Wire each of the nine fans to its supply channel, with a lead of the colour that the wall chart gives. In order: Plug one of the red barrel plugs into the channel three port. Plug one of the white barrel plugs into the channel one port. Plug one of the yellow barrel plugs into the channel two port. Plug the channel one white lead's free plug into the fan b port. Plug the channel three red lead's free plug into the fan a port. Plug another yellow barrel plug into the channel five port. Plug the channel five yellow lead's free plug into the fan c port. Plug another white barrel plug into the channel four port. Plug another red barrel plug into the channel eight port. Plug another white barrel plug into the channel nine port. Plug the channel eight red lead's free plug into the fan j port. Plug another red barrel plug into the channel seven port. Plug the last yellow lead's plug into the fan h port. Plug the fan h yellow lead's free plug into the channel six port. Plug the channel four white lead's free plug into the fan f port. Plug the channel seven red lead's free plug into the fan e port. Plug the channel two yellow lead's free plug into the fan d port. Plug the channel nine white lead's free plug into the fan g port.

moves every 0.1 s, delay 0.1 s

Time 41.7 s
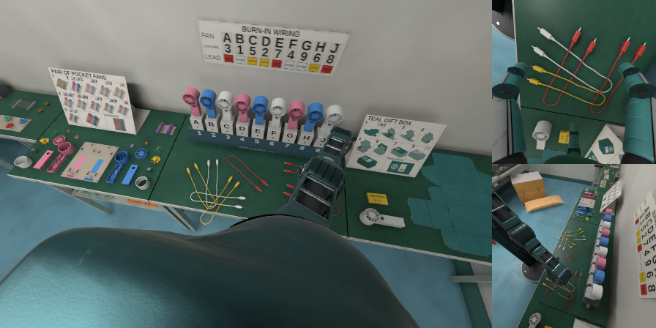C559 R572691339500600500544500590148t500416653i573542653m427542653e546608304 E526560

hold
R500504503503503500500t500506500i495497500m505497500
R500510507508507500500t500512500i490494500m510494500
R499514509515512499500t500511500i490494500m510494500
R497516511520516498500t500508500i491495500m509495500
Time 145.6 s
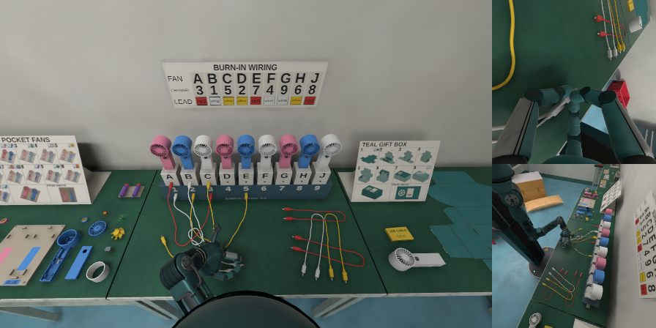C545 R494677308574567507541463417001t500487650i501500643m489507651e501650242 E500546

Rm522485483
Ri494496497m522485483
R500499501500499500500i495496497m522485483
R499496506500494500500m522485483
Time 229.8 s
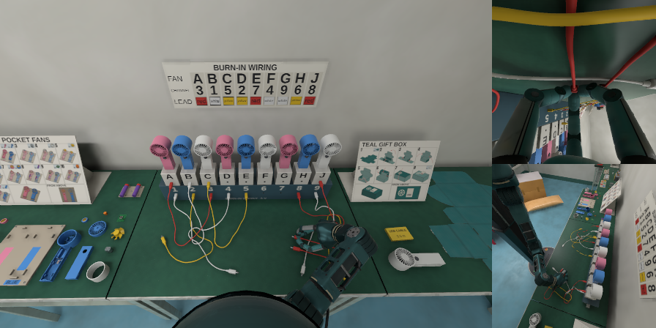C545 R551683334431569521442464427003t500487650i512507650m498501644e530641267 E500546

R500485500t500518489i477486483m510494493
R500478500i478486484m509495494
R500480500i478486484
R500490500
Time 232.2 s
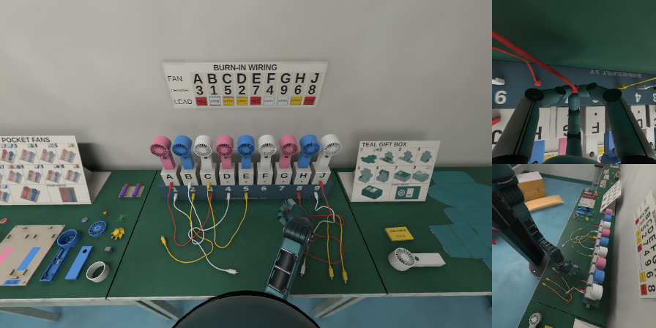C545 R540670360483553583409460507002t500488650i512507650m498501645e507649256 E500546

R495505510506516503500t501519489i479482482
R496504508504512502500t501519488i479482482
R498502504502506501500t501519489i479482482m506497497
Rt501519489i479481482
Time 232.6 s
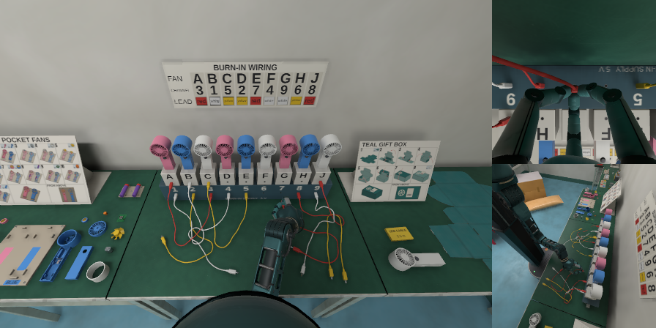C545 R539672364500546589413456523002t500488650i512507650m498501645e505649255 E500546

Rt501519488i479481481
Rt501519488i479481482m505497497
Rt501519488i479481481
R500500507501500500500t501519488i479481481
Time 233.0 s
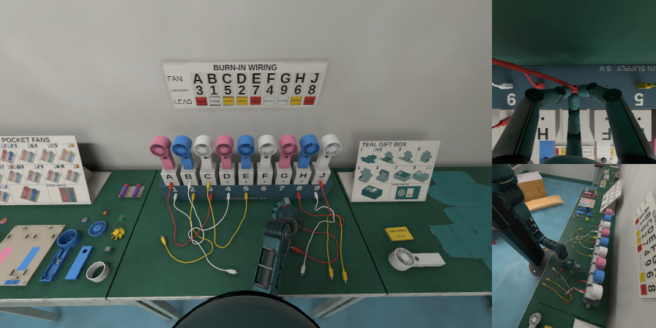C545 R539672364500546589413455523002t500488650i512507650m498501645e504649255 E500546

R500500514t501519488i478481481
R500500517501500500500t501519488i478481481m504498497
R499500515t501519488i478481481
R499500512t501519488i478480481m504498498
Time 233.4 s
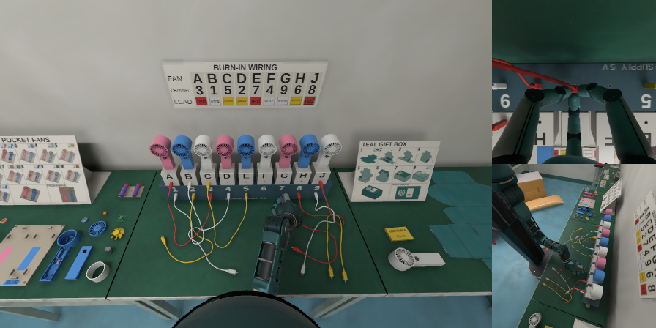C545 R539672369500545589413455522002t500488650i512507650m498501645e505649258 E500546

R500500509t501520488i478480481
R500501506t501520488i478480481
R500503503t502521486i477479479m505497497
R500504504t502524484i474478475m509495495
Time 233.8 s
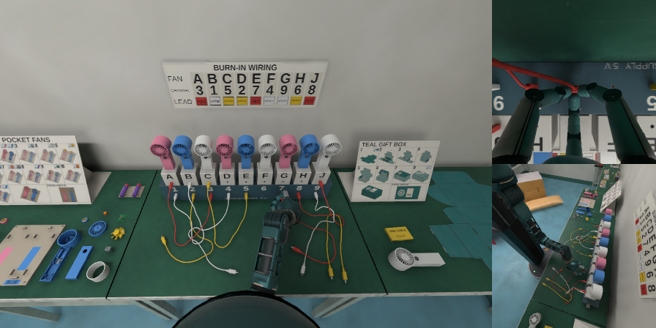C545 R539673373500545589413455522002t500488650i512507650m498501645e506648262 E500546

R500505504t502526482i471476471m512493492
Rt502522485i475478477m507496496
Rt502522485i475478477
R500502502t502525483i472477473m510495494
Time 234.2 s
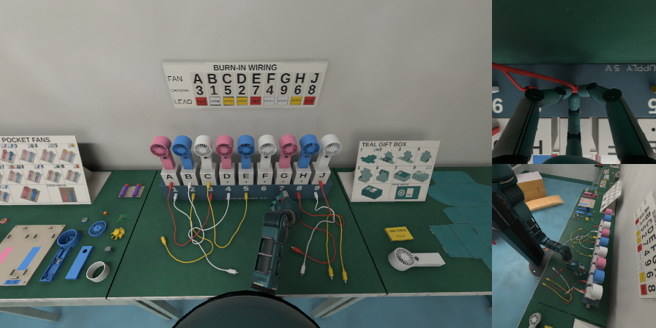C545 R539674373500544590413455522002t500488650i512507650m498501645e506648262 E500546

Rt502527480i469476469m513493491
Rt502527480i469476469
R500501503t502527480i469476469
R500499505t502527481i469475469
R500499506t502527481i469475469m512493492
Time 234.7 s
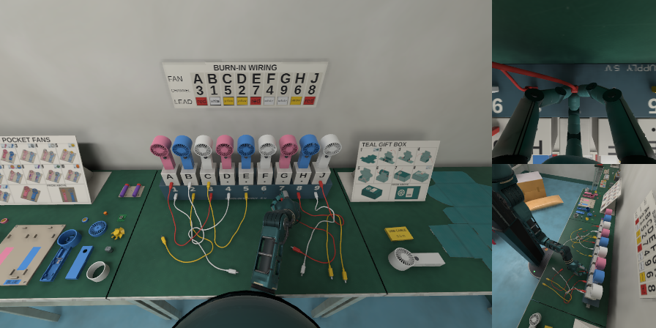C545 R539674374500545590413455522002t500488650i511507650m498501645e506648263 E500546

Rt502526481i469475468
Rt502526481i469475468
Rt502527481i469475468
Rt502527481i469475468m511494493
R500501506t502526481i469475468
R500501509t502526481i469475468
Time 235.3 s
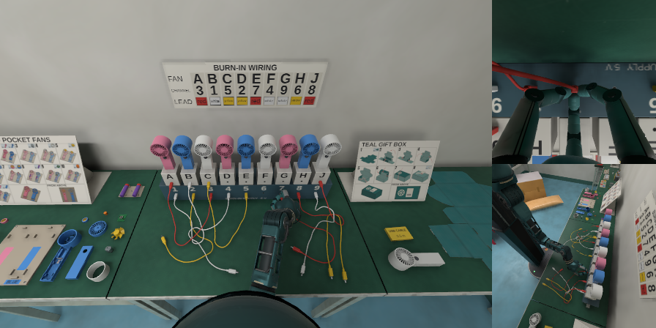C545 R539673374500545589413455522002t500488650i511507650m498501645e506648264 E500546

R499501511t502526481i469475468
R499501513t502527481i470475469m510494494
R500501513t502526481i470475470
Rt500524484i469482474m520489482
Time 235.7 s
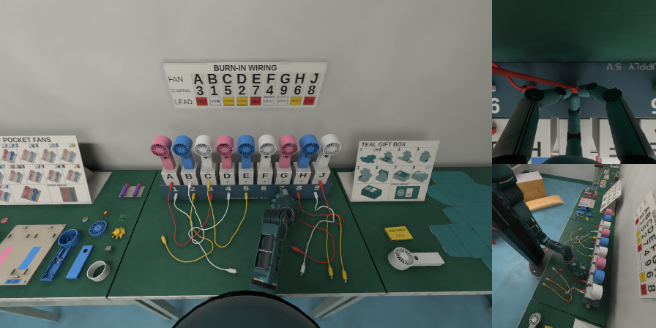C545 R539673376500545589413455522001t500488649i511507650m498501645e507647266 E500546

R500502506
R500502502
R500502499
R500502497
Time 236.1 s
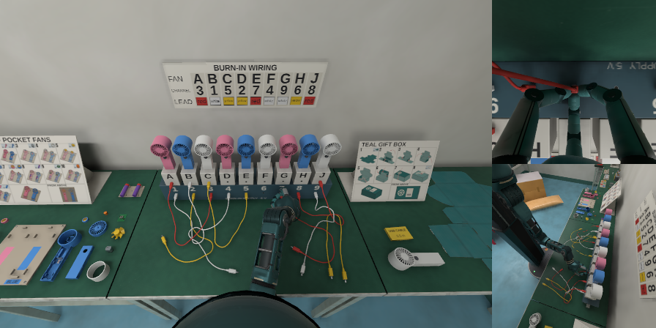C545 R539673376500545589413455522001t500488649i512507650m499501645e507647265 E500546

R500502496
hold
hold
R500501499t500522486i471483477m517490485
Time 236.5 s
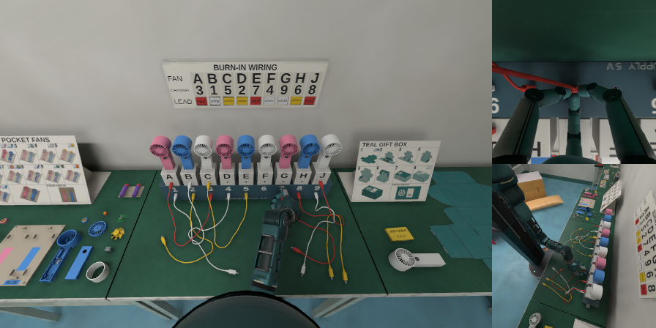C545 R539673374500544590413455522001t500488650i511507650m499501644e506647263 E500546

Rt500511494i486492491m508495494
R500501500t500499500i499500500m499500500
Ri501500500
Rt500499500i501501500m498501500
R500501500t500499499i501501499m497501500
